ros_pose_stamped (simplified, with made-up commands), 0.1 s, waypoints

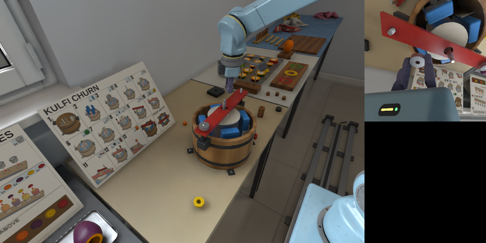R 501 -159 229, 0 0 -100, -58 81 0, 28. Base. Camera 243 393 564, 52 -59 -62, -78 -62 -6
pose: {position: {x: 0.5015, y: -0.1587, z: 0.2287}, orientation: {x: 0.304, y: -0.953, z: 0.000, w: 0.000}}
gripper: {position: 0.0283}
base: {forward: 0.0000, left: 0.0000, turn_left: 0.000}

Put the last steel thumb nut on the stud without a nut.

pose: {position: {x: 0.4733, y: -0.2214, z: 0.2464}, orientation: {x: 0.496, y: -0.869, z: 0.000, w: 0.000}}
gripper: {position: 0.0000}
base: {forward: 0.0001, left: 0.0000, turn_left: 0.000}
